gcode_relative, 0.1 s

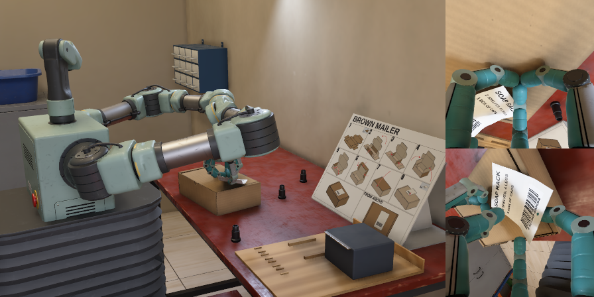R 481 -8 121, 25 43 -87, -82 -38 -42, 46, tips 0 -30 147, 28 16 146, -26 15 147. L 535 86 75, 1 -7 -100, 55 83 -6, 4, tips 0 10 133, 9 -5 133, -9 -5 133. Base. Camera -215 -1323 604, 45 85 -26, 88 -47 -3

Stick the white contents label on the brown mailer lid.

T1 G91 G1 X5.2 Y-5.4 Z-5.4 A1.0 B2.6 C1.2 S52.8
T2 G91 G1 X-8.9 Y-0.2 Z-0.4 A0.0 B-0.1 C-1.6 S5.0
